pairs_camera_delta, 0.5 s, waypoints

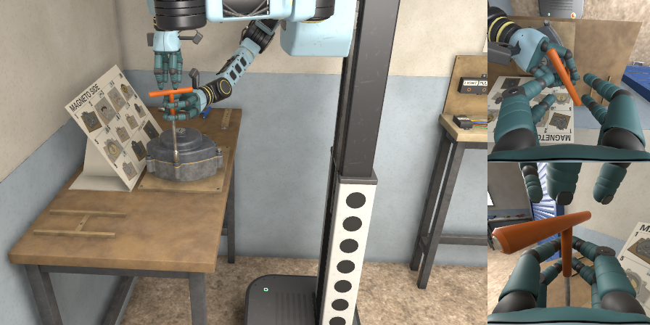R -206 -141 1165, -57 38 -73, -82 -28 50, 0, tips 18 -8 131, 19 5 130, -19 6 130, -19 -7 131. L -196 -216 1133, -1 89 46, -3 46 -89, 41, tips 19 28 131, 19 -29 131, -19 -29 131, -19 28 131. Base. Camera 1520, 0 -88 -47

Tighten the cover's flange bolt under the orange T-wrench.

R: position x=+0 y=+0 z=+0 thumb thumb_x=+0 thumb_y=+2 thumb_z=-1 index index_x=+0 index_y=-4 index_z=-2 middle middle_x=+0 middle_y=-4 middle_z=-1 ring ring_x=+0 ring_y=+5 ring_z=-2 | L: position x=+2 y=+18 z=+14 rotation rx=+0.0 ry=+0.5 rz=+0.2 grip=-1 thumb thumb_x=+0 thumb_y=+0 thumb_z=+0 index index_x=+0 index_y=+0 index_z=+0 middle middle_x=+0 middle_y=+0 middle_z=+0 ring ring_x=+0 ring_y=+0 ring_z=+0 | base forward=+0 left=+0 turn_left=+0.0
